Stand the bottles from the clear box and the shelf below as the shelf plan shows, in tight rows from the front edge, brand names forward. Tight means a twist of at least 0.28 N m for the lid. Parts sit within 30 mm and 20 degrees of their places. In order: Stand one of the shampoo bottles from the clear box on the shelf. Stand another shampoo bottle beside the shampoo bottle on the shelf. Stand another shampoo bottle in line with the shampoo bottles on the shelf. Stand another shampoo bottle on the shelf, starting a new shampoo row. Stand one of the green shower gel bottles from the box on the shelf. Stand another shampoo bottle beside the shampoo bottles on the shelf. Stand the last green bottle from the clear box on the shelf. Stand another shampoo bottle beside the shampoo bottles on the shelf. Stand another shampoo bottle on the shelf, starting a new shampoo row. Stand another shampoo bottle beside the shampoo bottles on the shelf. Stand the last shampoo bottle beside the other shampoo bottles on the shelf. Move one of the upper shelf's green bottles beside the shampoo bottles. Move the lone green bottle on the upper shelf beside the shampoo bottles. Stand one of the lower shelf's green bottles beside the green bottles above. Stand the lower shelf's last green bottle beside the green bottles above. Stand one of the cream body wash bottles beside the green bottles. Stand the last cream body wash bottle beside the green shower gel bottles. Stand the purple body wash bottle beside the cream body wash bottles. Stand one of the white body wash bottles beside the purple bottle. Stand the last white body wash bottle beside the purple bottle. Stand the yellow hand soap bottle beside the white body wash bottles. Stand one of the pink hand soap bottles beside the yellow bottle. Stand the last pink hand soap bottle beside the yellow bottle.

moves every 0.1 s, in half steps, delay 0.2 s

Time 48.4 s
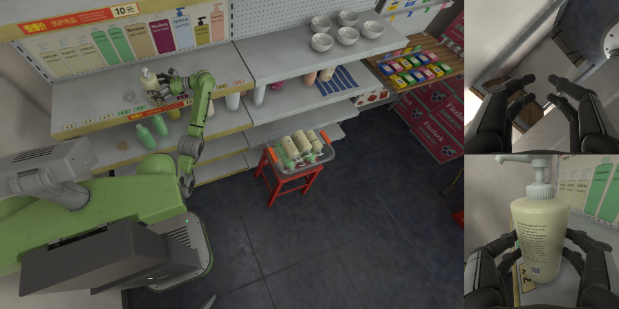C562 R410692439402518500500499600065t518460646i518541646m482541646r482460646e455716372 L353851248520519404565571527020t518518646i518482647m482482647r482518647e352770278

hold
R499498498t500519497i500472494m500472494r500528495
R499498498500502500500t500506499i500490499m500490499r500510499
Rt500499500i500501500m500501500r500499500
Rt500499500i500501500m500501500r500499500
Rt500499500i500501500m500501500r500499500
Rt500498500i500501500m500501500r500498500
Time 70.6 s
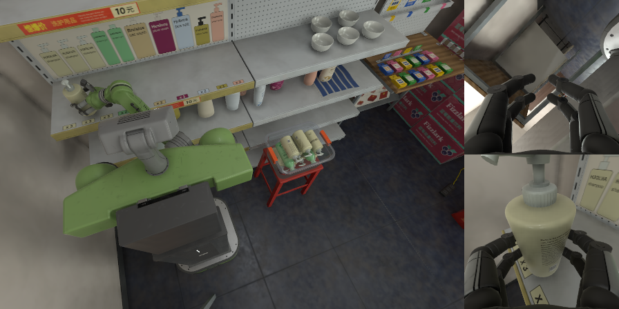C562 R336687416409538517518500598063t518461646i518540646m482541646r482461646e441715376 L401852274520519404565571527020t518518646i518482647m482482647r482518647e400770304

R494508525
R499506518
R502504509
R501506502
hold
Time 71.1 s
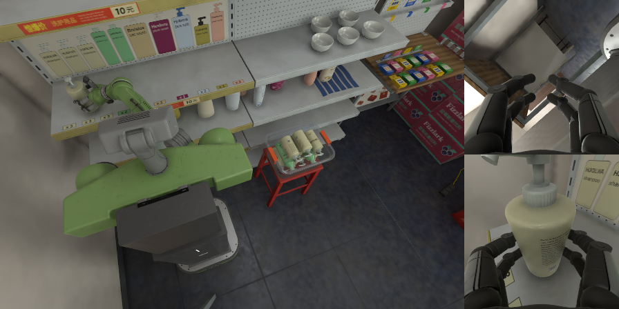C562 R333691424409538517518500598063t518461646i518540646m482541646r482461646e440715379 L401852274520519404565571527020t518518646i518482647m482482647r482518647e400770303

hold
hold
R503500497t500513498i500481497m500481497r500519497
Rt499500500i500499500m500500501r500501500
Rt500499500i500501500m500501500r500499500
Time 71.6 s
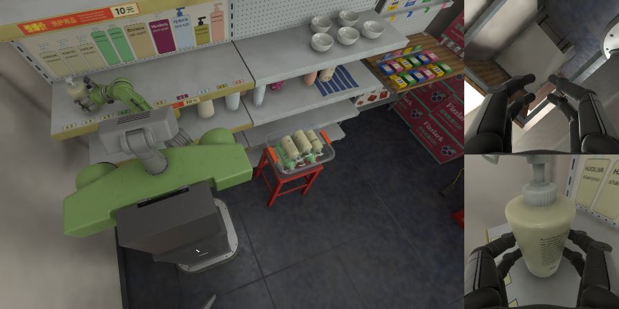C562 R333692424409538517518500598064t518461646i518541646m482541646r482460646e440715379 L401852274520519404565571527020t518518646i518482647m482482647r482518647e400770304

R504500499t500498500i500501500m500501500r500498500
Rt500498500i500501500m500501500r500498500
Rt500498500i500501500m500502500r500498500
Rt500492500i500508500m500507500r500492500
Rt500487500i500512500m500512500r500487500
Ri500510500m500509500r500489500
Ri500505500
